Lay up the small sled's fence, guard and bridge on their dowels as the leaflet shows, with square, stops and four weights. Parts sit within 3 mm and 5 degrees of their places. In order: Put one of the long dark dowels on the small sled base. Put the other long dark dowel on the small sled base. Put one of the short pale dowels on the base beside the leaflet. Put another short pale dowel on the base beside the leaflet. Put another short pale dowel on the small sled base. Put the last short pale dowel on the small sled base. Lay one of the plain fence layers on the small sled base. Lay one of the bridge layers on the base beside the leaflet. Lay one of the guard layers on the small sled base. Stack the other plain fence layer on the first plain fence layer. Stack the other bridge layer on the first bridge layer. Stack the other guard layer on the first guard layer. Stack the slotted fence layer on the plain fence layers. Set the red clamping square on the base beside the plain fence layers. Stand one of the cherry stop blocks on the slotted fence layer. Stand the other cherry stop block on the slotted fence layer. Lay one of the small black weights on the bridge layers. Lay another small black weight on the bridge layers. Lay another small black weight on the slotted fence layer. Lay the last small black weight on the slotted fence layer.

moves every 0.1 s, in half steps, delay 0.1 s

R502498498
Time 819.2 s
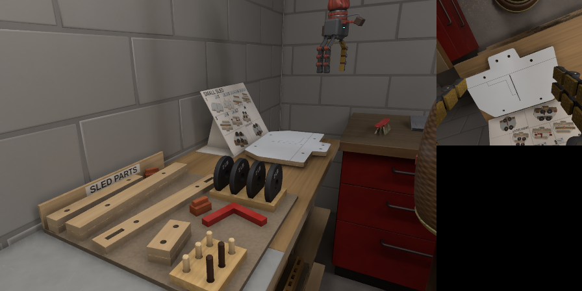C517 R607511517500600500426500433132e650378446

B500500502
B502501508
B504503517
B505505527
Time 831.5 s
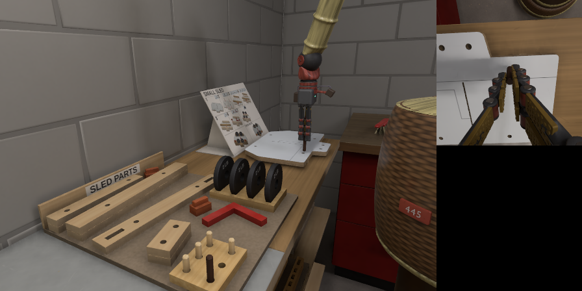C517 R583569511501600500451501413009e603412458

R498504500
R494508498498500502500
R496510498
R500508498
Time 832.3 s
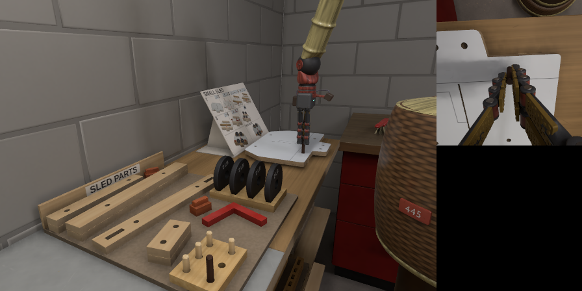C517 R582573511500600499451499413009e603415460

hold
R502496500
hold
R502496498
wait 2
R502506498
R502514498
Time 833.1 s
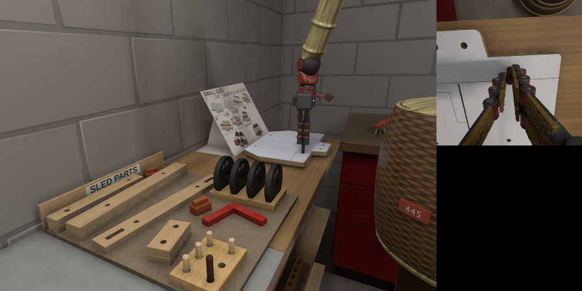C517 R582573511500600499451499413009e603415460

R502512498
hold
hold
R502502498500500500516
hold
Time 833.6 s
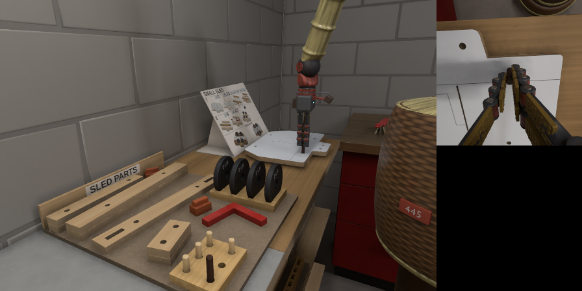C517 R582574511500600499451499413009e602416461

hold
hold
hold
hold
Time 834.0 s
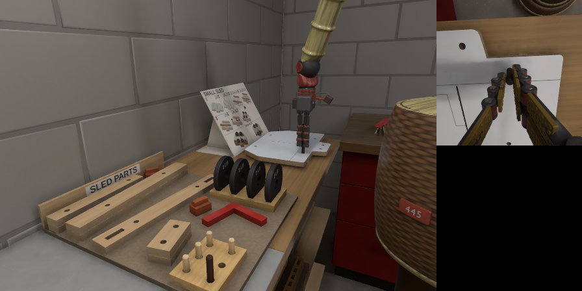C517 R581575511500600499451499413022e602417461

hold
hold
hold
hold
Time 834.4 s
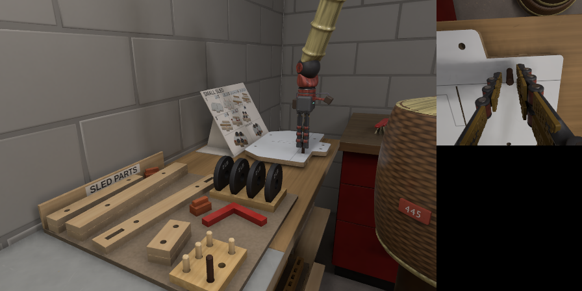C517 R582575510500600499451499413025e602416461

R502474498
R502446496
R497416490
R491406477500500500504
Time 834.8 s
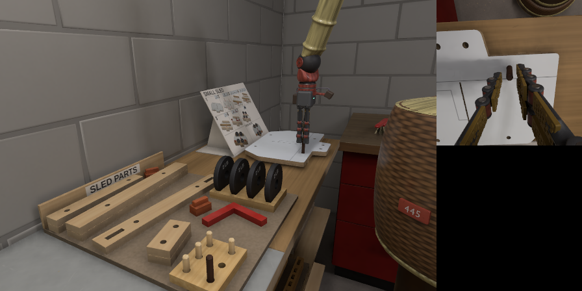C517 R581564509500600500451500413025e604410456

R477412453
R464432430
R455462412
R450484405
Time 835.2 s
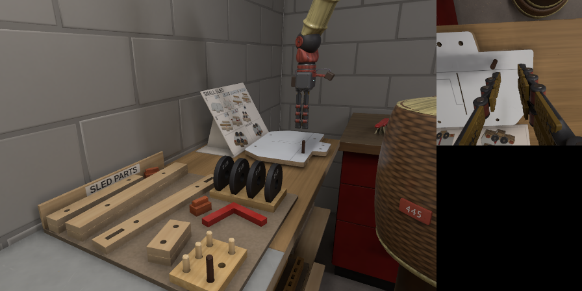C517 R575552497500600500451500413029e602398443

R450496401
R448496401
R450498401
R452500399
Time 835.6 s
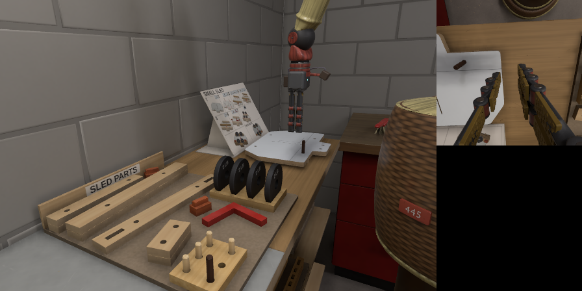C517 R564552477501600500451501413029e596394433

R452498401
R450498401
R450498401
R450500399
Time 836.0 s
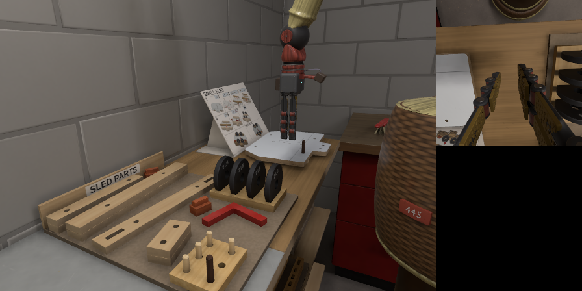C517 R553552457501600500451501413029e591392422

R450498401
R450498399
R448498401
R450498401
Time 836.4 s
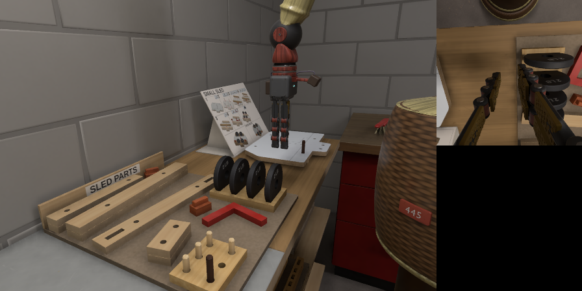C517 R541552434501600501451501413029e585391412

R450498401
R450498399
R450498399
R450498399
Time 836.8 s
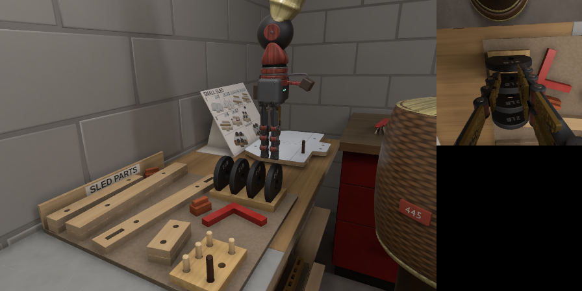C517 R532552417501600501451501413029e579391401

R448498401
R448498401
R450498401
R450498399
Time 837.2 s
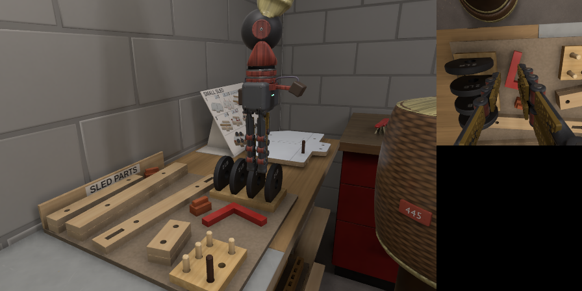C517 R521552397501600501451501413029e573393390

R450498399
R450498399
R448498401
R450500401
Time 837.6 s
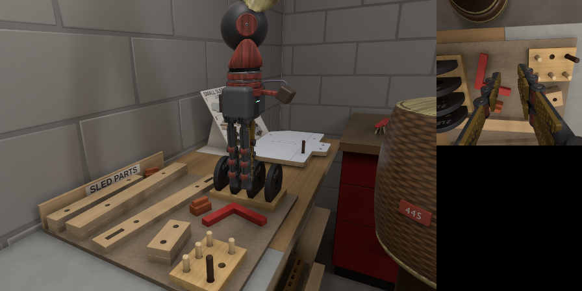C517 R511553376501600501451501413029e568396379

R450498401
R450498401
R450504403
R455514410
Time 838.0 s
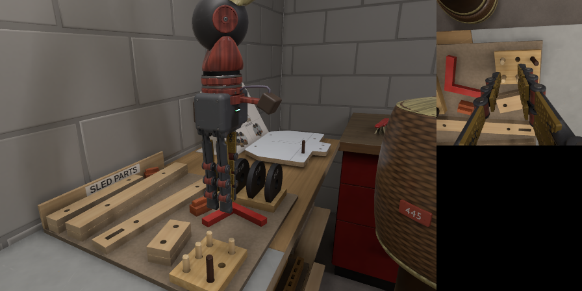C517 R500553356501600501451501413029e562400369

R466530438
R482542467
R495532490
R500512500
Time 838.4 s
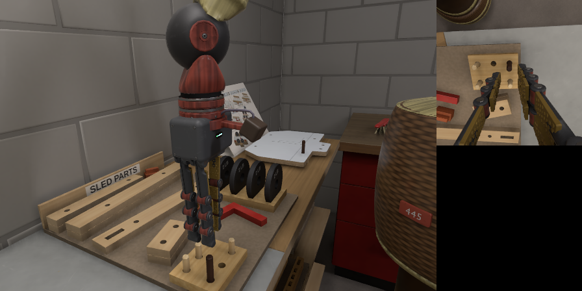C517 R495560347501600501451501413029e557407363

hold
hold
hold
hold
